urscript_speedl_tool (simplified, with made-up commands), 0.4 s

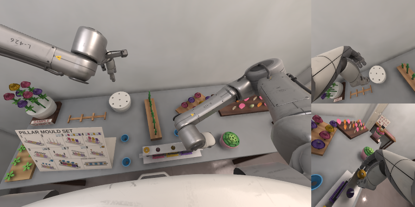R 232 668 205, -1 100 0, 96 1 27, 35, tips 14 25 134, 26 76 135, 6 76 135, -10 43 71. L -195 402 438, 0 100 0, 28 0 -96, 40, tips 14 -23 134, 25 -79 136, 6 -79 135, -11 -43 71. Base. Head -6 55. Camera 784, 0 82 57, 100 0 0

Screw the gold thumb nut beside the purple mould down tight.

right: speedl(in_tool([0.002, 0.001, 0.000, -0.02, 0.00, -0.95]), a=5)
right: rq_move(167)
right: set_thumb([0.000, 0.000, 0.000])
right: set_index([0.000, 0.000, 0.000])
right: set_middle([0.000, 0.000, 0.000])
right: set_ring([0.000, 0.000, 0.000])
left: speedl(in_tool([0.000, 0.000, 0.000, 0.00, 0.00, 0.00]), a=5)
left: rq_move(157)
left: set_thumb([0.000, 0.000, 0.000])
left: set_index([0.000, 0.000, 0.000])
left: set_middle([0.000, 0.000, 0.000])
left: set_ring([0.000, 0.000, 0.000])
set_base([0.000, 0.000, 0.000])
set_head([0.00, 0.00])
